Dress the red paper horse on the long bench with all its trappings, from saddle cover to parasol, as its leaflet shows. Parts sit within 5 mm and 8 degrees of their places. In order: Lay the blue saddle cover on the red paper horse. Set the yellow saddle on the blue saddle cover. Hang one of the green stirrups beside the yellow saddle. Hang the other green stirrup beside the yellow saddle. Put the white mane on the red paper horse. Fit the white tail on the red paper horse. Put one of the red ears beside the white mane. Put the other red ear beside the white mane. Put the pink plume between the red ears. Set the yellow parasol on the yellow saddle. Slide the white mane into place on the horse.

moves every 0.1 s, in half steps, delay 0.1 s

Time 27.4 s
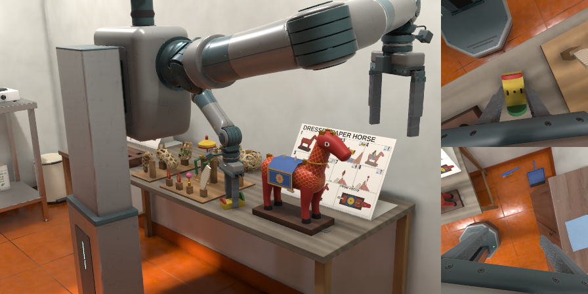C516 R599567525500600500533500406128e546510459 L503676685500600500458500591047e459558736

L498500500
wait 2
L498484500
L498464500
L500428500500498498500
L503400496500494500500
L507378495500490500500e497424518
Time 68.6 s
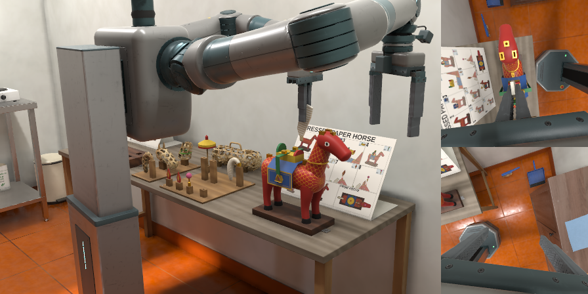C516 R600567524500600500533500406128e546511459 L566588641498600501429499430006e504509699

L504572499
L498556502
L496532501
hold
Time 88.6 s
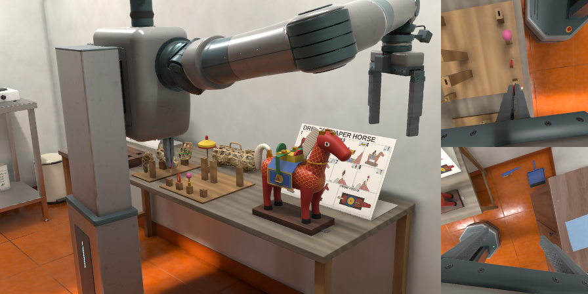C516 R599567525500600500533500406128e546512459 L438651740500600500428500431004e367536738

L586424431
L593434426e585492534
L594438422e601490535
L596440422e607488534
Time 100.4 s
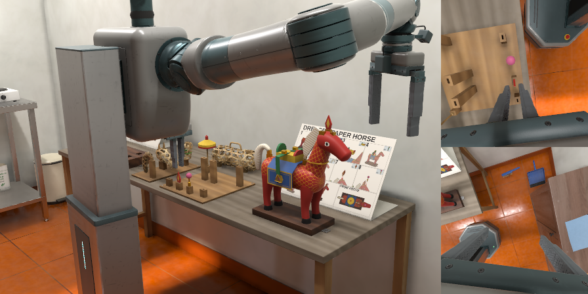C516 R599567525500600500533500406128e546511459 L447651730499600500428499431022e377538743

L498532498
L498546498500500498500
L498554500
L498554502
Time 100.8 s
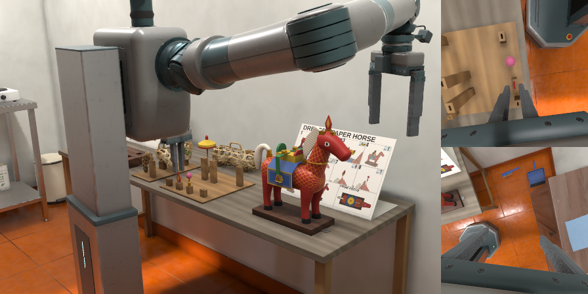C516 R599567525500600500533500406128e546511459 L448657730500600500428500431022e379540743

L498546500
L498534500
L498518500
hold
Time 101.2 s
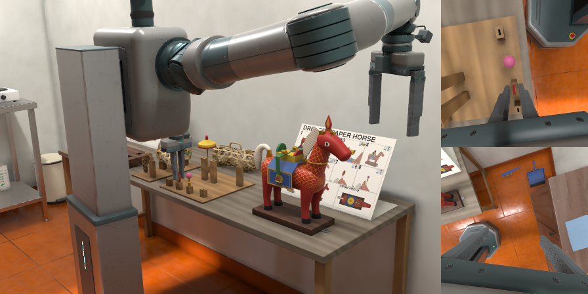C516 R599567525500600500533500406128e546511459 L447664730500600500428500431022e383543744

hold
L500500498500500500478
hold
hold
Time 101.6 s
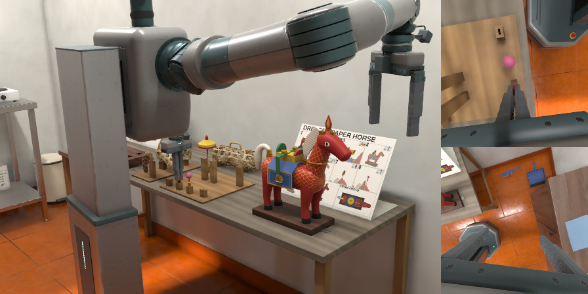C516 R599567525500600500533500406128e546511459 L447665730500600500428500431004e383543744

L498500500
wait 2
L498484500
L500464500
L505428495e476470496
L515402486e476464496
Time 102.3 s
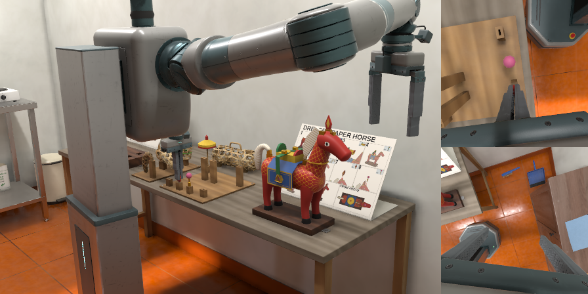C516 R599567525500600500533500406128e546511459 L447663730500600500428500431004e382543744

L530386473e486462499
L545388458
L563400445
L578414433
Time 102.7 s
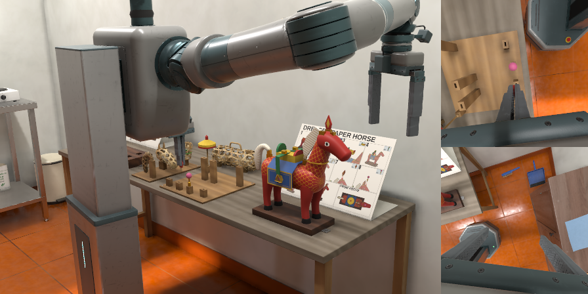C516 R599567525500600500533500406128e546511459 L453643725501600500428501431004e381536744

L587426427
L590434421e617486526
L592440420e630480522
L592442420
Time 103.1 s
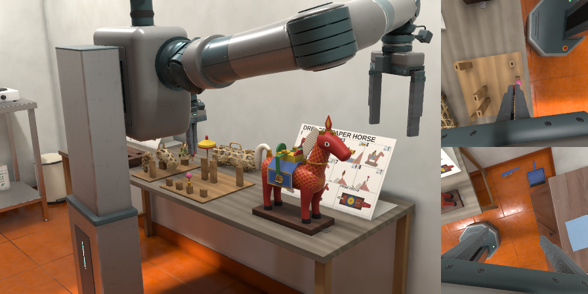C516 R599567525500600500533500406128e546511459 L469631713500600500428501431004e400534749

L592442420
L592442420
L592442420e642476494
Re504502503 L592442420e641470484
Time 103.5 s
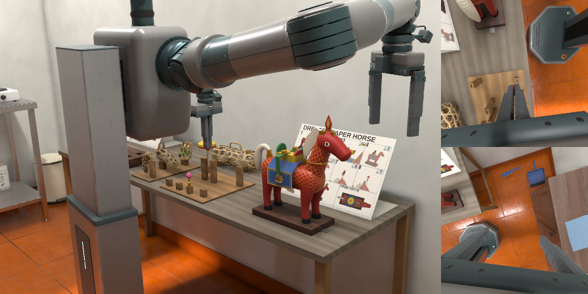C516 R599567525500600500533500406128e546510459 L485621700500600500428501431004e423530750

L594442420e639466475
L592442420e637466467
L592440420e629466461
L592440420e627464453
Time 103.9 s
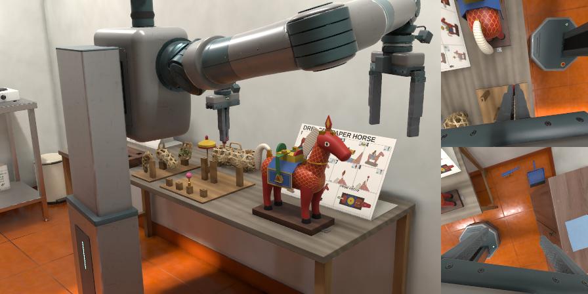C516 R599567525500600500533500406128e546510459 L502611686500600500428500431004e447524745

L592442420e617466451
L592442422e612464444
L592442422
L592442420
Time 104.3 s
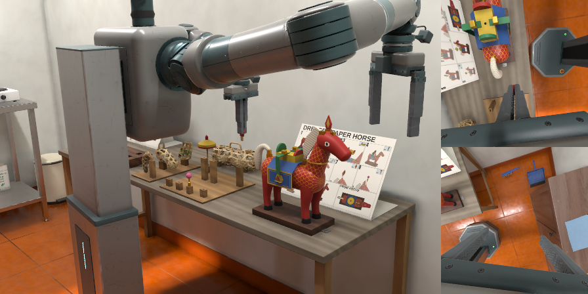C516 R599567525500600500533500406128e546510459 L516602674500600500428500431004e463519738

L592442420
L592440420
L592440422
L590442421e583468418
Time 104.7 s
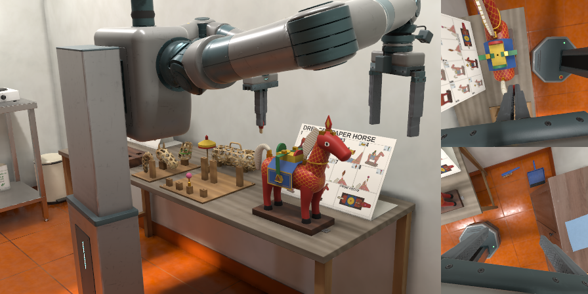C516 R599567525500600500533500406128e546510459 L535591659500600500428500431004e484513723

L592442422e580466411
L592442420
L592444420
L592446420
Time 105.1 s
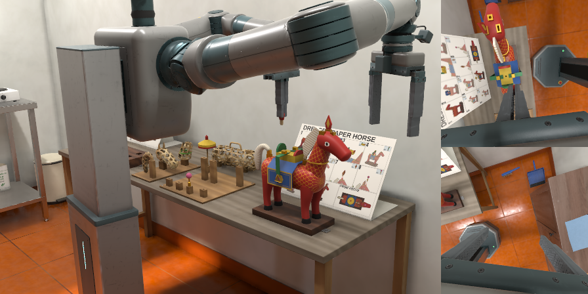C516 R599567525500600500533500406128e546510459 L552582645500600500428500431004e498507707

L595450418
L595462418
L588494423
L575528435
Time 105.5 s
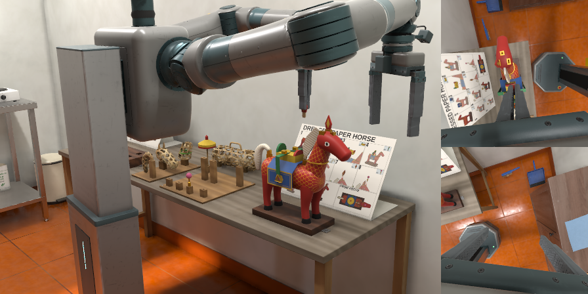C516 R599567525500600500533500406128e546510459 L569574632499600500428499431004e509505689

L551548459
L526550480
L507532495
hold
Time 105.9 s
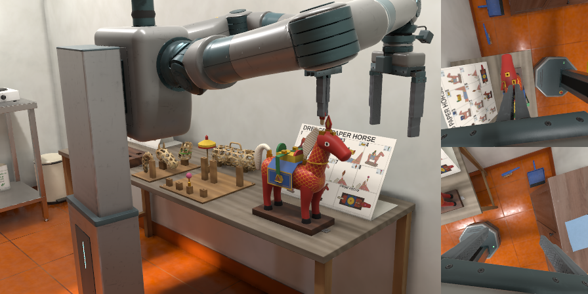C516 R600568524500600500533500406128e546510459 L577580624500600500428500431004e513510681

hold
R496498499
L496500499
hold
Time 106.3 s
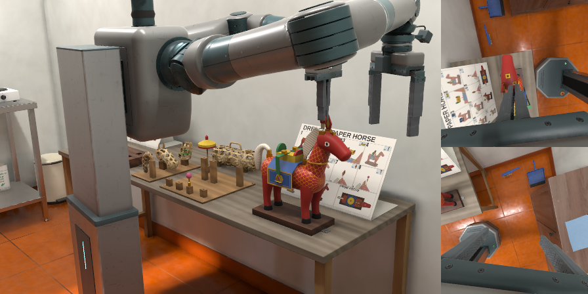C516 R599567525500600500533500406128e546510459 L578582624501600500428500431004e514511681

hold
hold
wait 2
L495496503
hold
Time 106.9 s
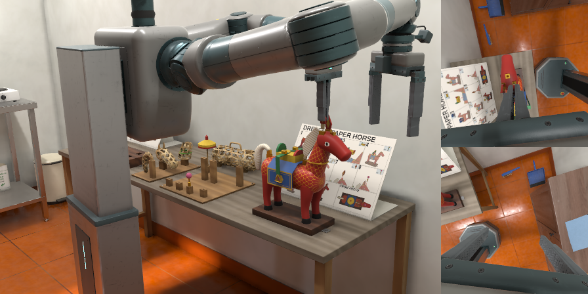C516 R599567525500600500533500406128e546510459 L577583624500600500428500431004e514511681

hold
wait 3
L496500501498498502500
L496502501
L496506501
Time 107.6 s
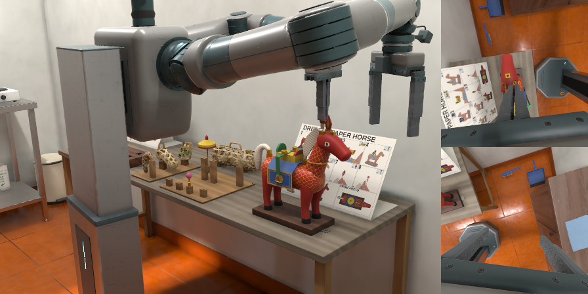C516 R599567525500600500533500406128e546510459 L577582625500600500428500430004e513511682

L496508499
L496510499
L496510499
L496510501
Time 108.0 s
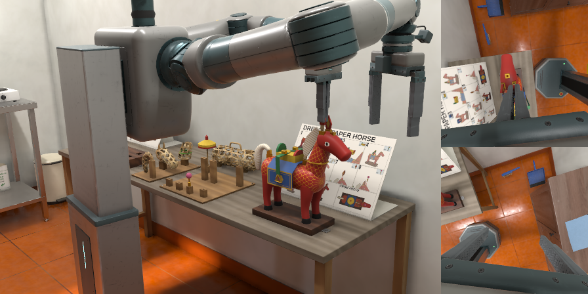C516 R599567525500600500533500406128e546510459 L577584625500600499429499430004e514512682

L496510501
L496510501
L496512501
L496512501
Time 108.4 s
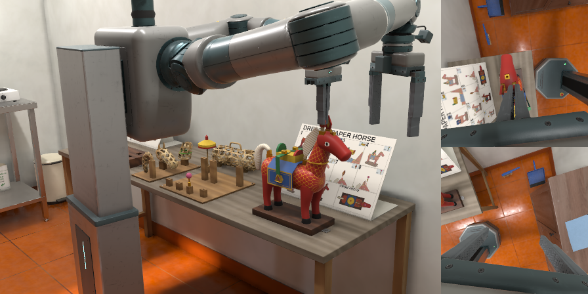C516 R599567525500600500533500406128e546510459 L577586625500600499429499430004e514514682

L496512501
L496512501
L496508501
L496504501
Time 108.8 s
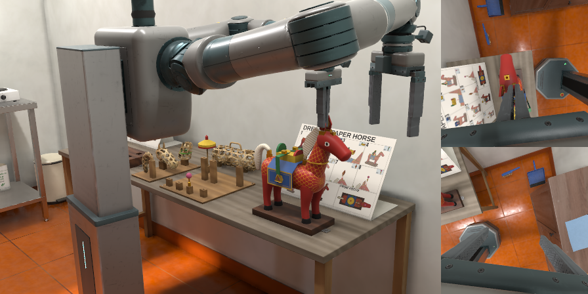C516 R599567525500600500533500406128e546510459 L577588625500600499429499430004e514515682

hold
hold
L496500501500500500512
hold
hold
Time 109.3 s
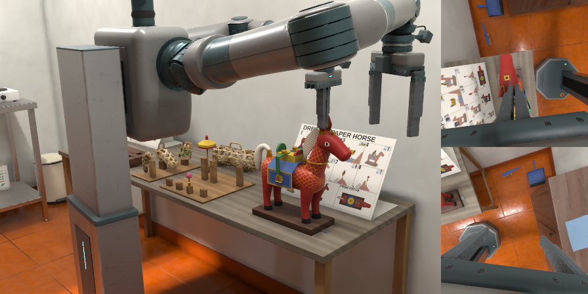C516 R599567525500600500533500406128e546510459 L577589625500600499429499430011e514515682

hold
L496490499
L496474499
L493448503
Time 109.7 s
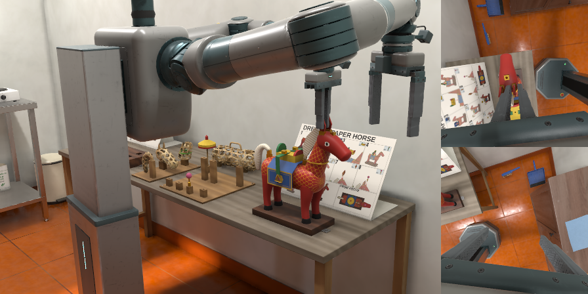C516 R599567525500600500533500406128e546510459 L577588625500600499429499430016e514514682

L486416510
L465416526500500500503
L435444551
L409488570500500500504
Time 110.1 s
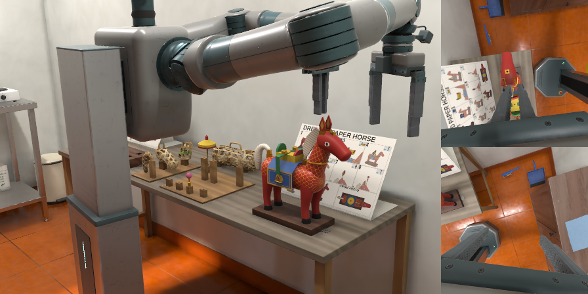C516 R599567525500600500533500406128e546510459 L574576627500600499429500430019e512508684

L399520581
L397540582
L398550578e439518594
L400554577502500502504
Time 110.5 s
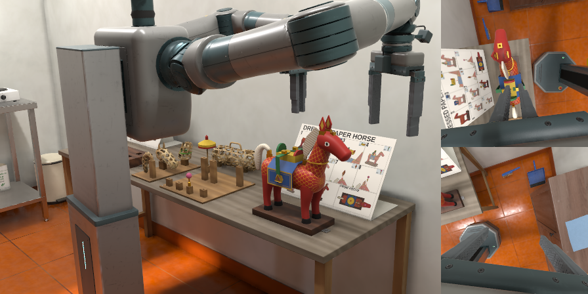C516 R599567525500600500533500406128e546510459 L556581642501600499429500430020e499508706

L400554577
L400554577
L398554578
L400554579500500502504
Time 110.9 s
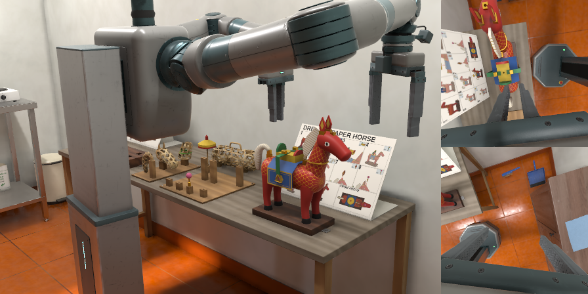C516 R599567525500600500533500406128e546510459 L539590655501600500429500430024e486512721

L400554579
L400554577e409530570
L400554577
L400556577500500500503
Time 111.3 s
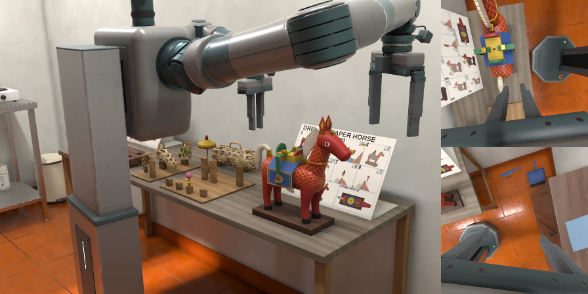C516 R599567525500600500533500406128e546510459 L524599667500600500429500430028e474517731

L402558575
L402560575
L404562576e390538546
Re506508501 L405566574502500502504e387536536
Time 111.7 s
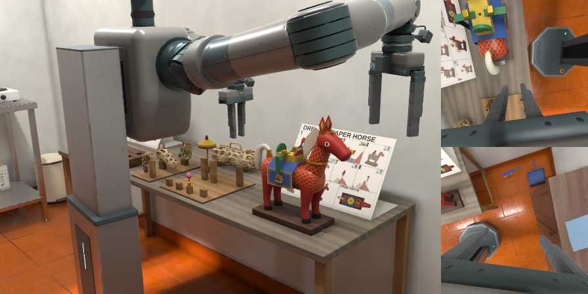C516 R599567525500600500533500406128e546510459 L506610681501600499429500430031e451525744

L407568572e390536534
L407572572e385540527
L409570572e382538521
L409570572500500500503e377534516
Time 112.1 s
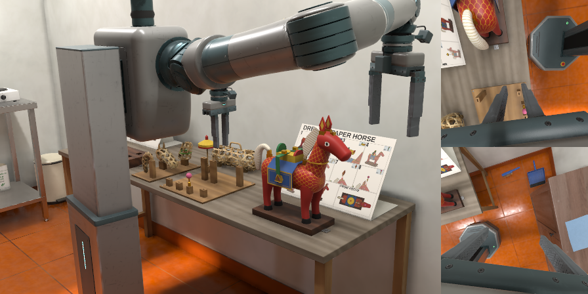C516 R599567525500600500533500406128e546510459 L490622693500600500428500430035e430531749

L409570572e376532509
L409572572e377528503
L407572572e383524496
L409570570502500500503
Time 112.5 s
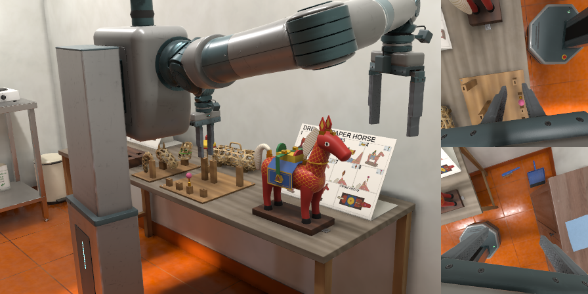C516 R599567525500600500533500406128e546510459 L475635706500600500428500430038e409536749

L412568569
L424560559
L440546548
L462528529
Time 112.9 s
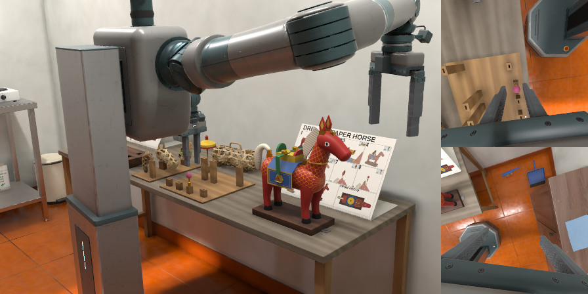C516 R599567525500600500533500406128e546510459 L461646716500600500428500430041e393539747

L481514515
L491504504
hold
hold
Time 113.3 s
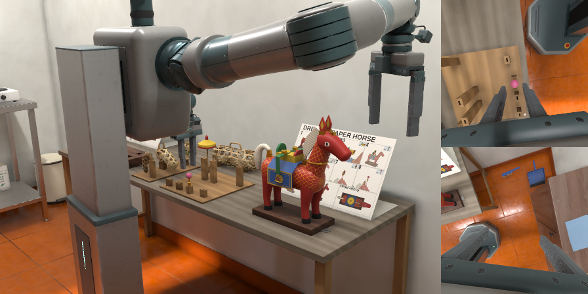C516 R599567525500600500533500406128e546510459 L459648718500600500428500430041e391540747

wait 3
L500500498
hold
L500500498
hold
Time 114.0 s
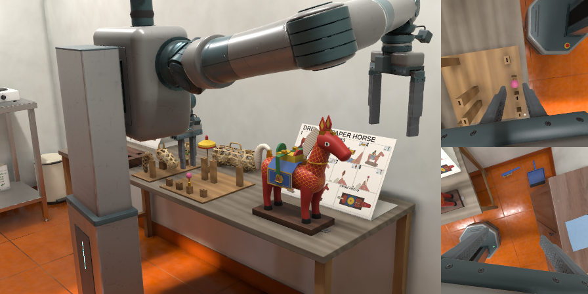C516 R599567525500600500533500406128e546510459 L459648718500600500428500430041e391540747

hold
hold
L498510498500502498500
L498522498
L498540498
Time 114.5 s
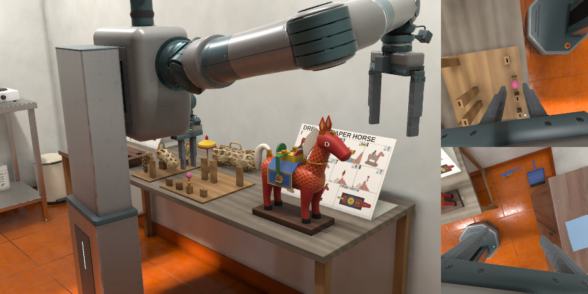C516 R599567525500600500533500406128e546510459 L460649717500600500428500431041e391540747

L498550500498500500500
L498548500e522518502
L498538500e522512502
L498522500
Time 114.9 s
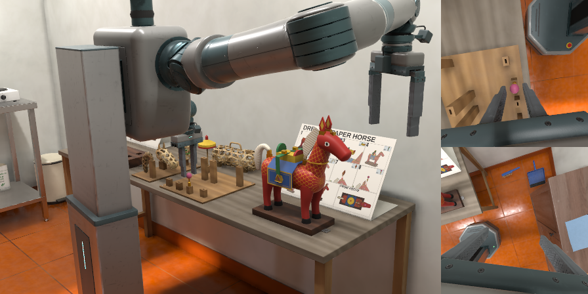C516 R599567525500600500533500406128e546510459 L460657717500600499428500431041e395544747

hold
hold
L498500500500500498479
hold
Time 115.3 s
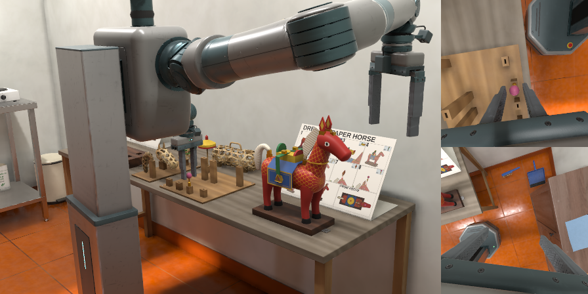C516 R599567525500600500533500406128e546511459 L459659717500600500428500431039e395544747

hold
hold
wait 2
L500484500
L500464498
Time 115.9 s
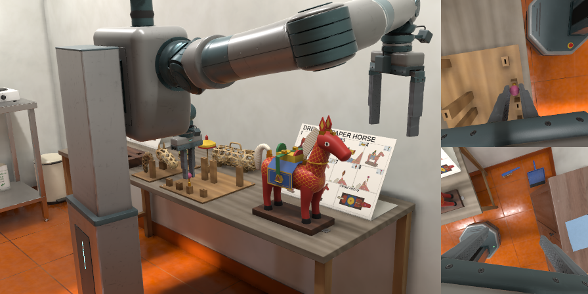C516 R599567525500600500533500406128e546511459 L459658717501600500428500431022e395544747

L510432490
L524410480
L548404460
L569410446e579474513
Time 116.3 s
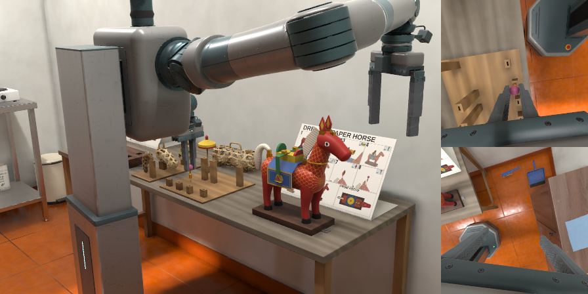C516 R599567525500600500533500406128e546511459 L463645714501600500428501431022e394539747

L582420434
L586422433500500502500
L586424431
L586422431e626468499
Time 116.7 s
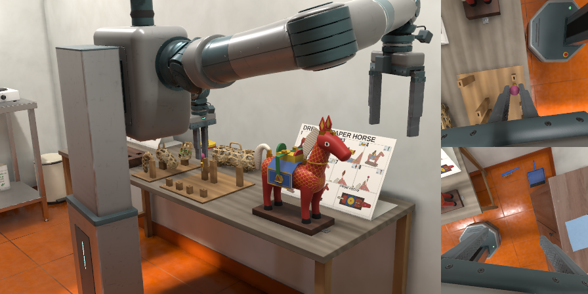C516 R599568525500600500533500406128e546510459 L478632703501600500428500431022e412536750

L584424430e627462493
L586422431
L586424431
L586422431
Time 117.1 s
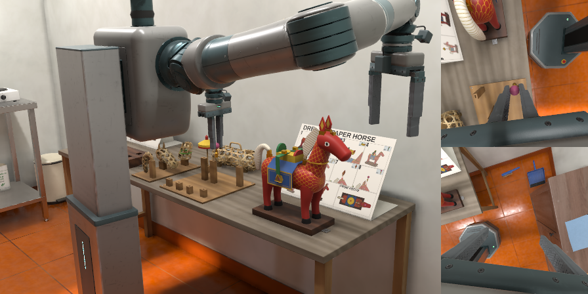C516 R599567525500600500533500406128e546511459 L494618692500600500428500431022e434529748

L586424431
L586422431e613452462
L584424430e610448456
L586422431
